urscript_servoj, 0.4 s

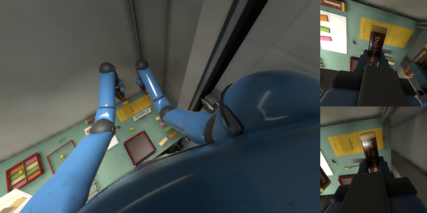R joints -1 33 85 0 -110 -7, 640 -212 234, 14 0 -99, 13 -99 2, 34. L joints -24 49 60 0 -109 31, 643 -30 255, 0 0 -100, 13 -99 0, 34. Torso joints 807. Base. Camera 93 -37 868, 46 -26 -85, -50 -87 0
servoj([-0.0115, 0.5826, 1.4825, -0.0044, -1.9269, -0.1217]) # right
rq_move(163) # right
servoj([-0.4110, 0.8587, 1.0415, -0.0001, -1.8972, 0.5456]) # left
rq_move(163) # left
set_torso([0.807])
set_base([0.000, 0.000, 0.0000])

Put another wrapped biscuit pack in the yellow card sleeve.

servoj([-0.0158, 0.5797, 1.4921, -0.0076, -1.9322, -0.1189]) # right
rq_move(193) # right
servoj([-0.4086, 0.8508, 1.0605, 0.0016, -1.9059, 0.5438]) # left
rq_move(193) # left
set_base([0.018, -0.016, -0.0290])
